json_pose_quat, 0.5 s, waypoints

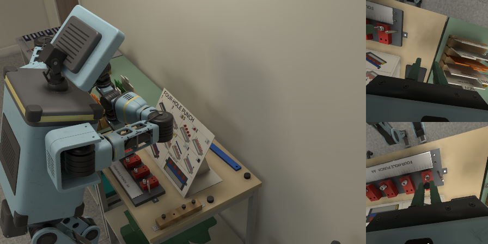R 300 117 121, 0 0 -100, 1 100 0, 15. L 340 295 181, 1 0 -100, 1 100 0, 31. Base. Camera -168 -1279 1280, 40 69 -60, 85 -53 -4
{"right": {"position": [0.300, 0.117, 0.121], "rotation": [0.001, -0.004, -1.000, 0.001], "gripper": 0.015}, "left": {"position": [0.340, 0.295, 0.181], "rotation": [0.006, 0.004, 1.000, 0.000], "gripper": 0.031}, "base": [0.000, 0.000, 0.000]}

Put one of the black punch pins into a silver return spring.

{"right": {"position": [0.301, 0.117, 0.104], "rotation": [-0.003, -0.004, -1.000, 0.001], "gripper": 0.000}}
